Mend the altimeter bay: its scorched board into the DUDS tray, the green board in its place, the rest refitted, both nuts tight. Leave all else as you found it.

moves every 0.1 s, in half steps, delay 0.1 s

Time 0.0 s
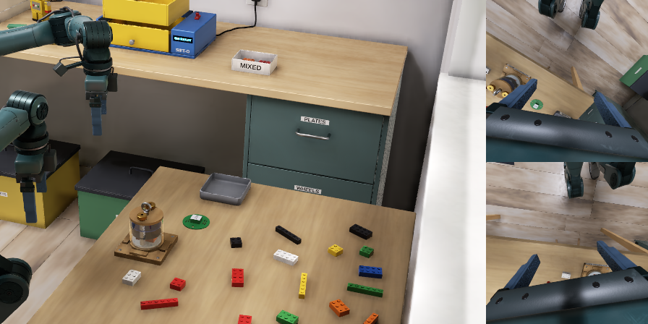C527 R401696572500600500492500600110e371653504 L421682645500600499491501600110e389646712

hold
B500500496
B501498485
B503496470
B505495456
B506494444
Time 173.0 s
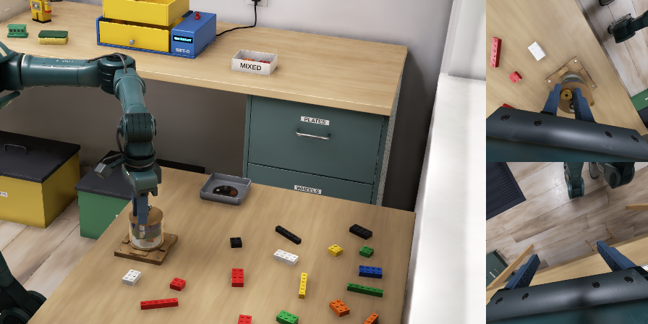C527 R369696525500600500542500591110e309654480 L452712588500600500455500589026e430656660

L503500500500400500500
L502500499500394500500e501492494
L503500497502394499500
L504500499500394497500
L503500500499396498500
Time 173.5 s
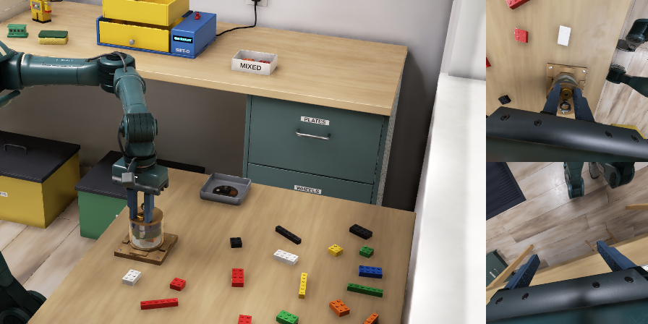C527 R369696525500600500542500591110e309654480 L452711588500600500402500518026e430655660

L503500500499402498500
L502500499500438500500
L500500500500476500475
hold
hold
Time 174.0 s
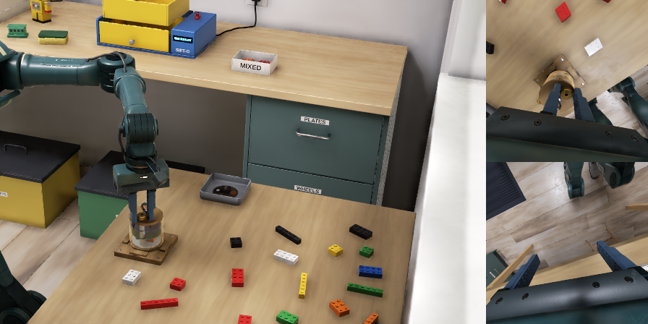C527 R369696524500600500542500591110e309654480 L453711588500600500407500462022e430655660

hold
L500500500500508500500
L500500500500548500500
L497500500500592500500
L497500500500616500500
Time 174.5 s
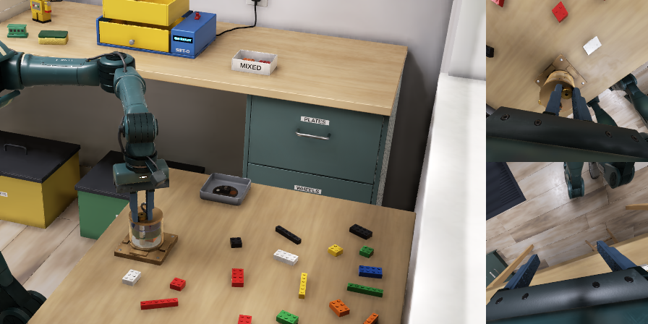C527 R369696524500600500542500591110e309654480 L453711588500600500401500484021e430656660

L497500500500620500500
L497500500501620502500
L497500503501612502500
L498500501500572500500
L500500500500528500500
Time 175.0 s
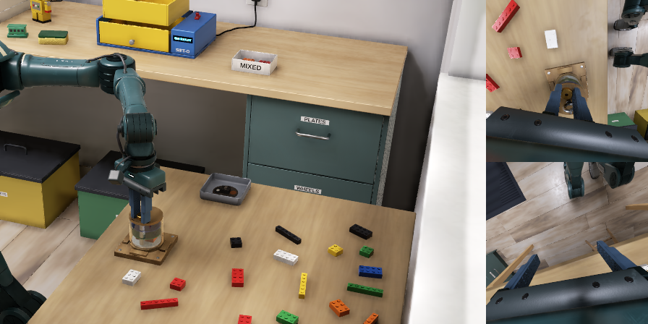C527 R369696525500600500542500591110e309654480 L452711588500600500436500577021e430657660

L500500500
hold
L500500500500500500510
L500500500500500500504
hold
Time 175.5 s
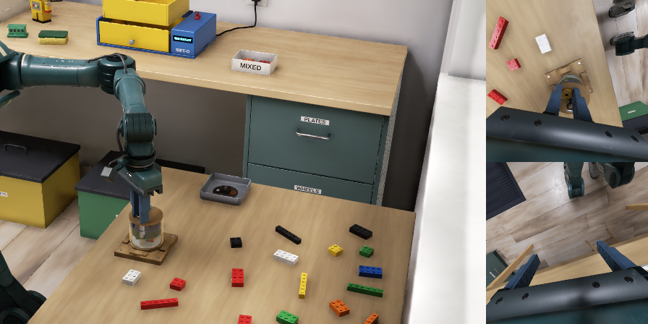C527 R369696525500600500542500591110e309654480 L452711588500600500438500579026e430657660

hold
L500500500500494500500
L500500500500460500500e500492497
L502500499500424500500
L502498499500406500500
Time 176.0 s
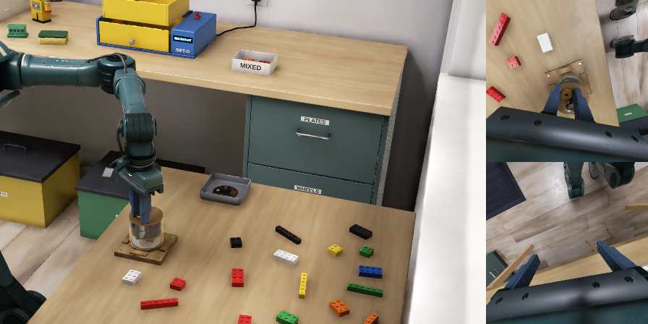C527 R369696525500600500542500591110e309653480 L452711588500600500424500565025e430655660

L502500499500402500500
L503500500499400498500
L503500500499408498500
L503500500500442500500
L502500499500478500475
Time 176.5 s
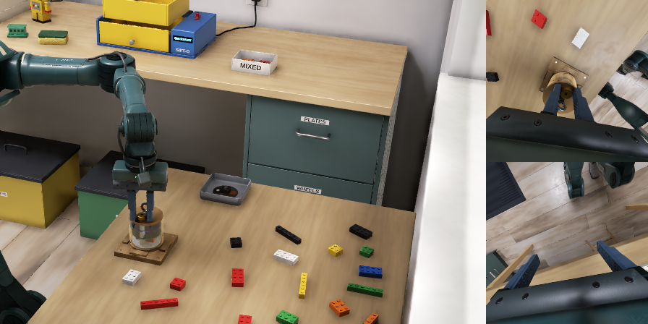C527 R369696525500600500542500591110e309653480 L453711588500600500401500484025e430656660

L500500500500496500500
hold
L500500500
L500500500500508500500
L497500500500548500500
